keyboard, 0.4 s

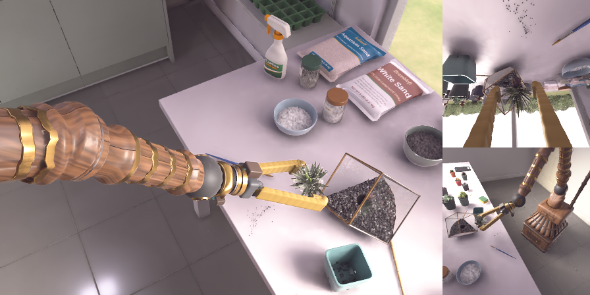R 198 887 537, 81 52 25, -33 6 94, 96. Camera 1029, -2 80 60, 100 2 0

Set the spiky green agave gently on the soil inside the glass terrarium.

> d29 r9 w5 i3 e15 l6 x6
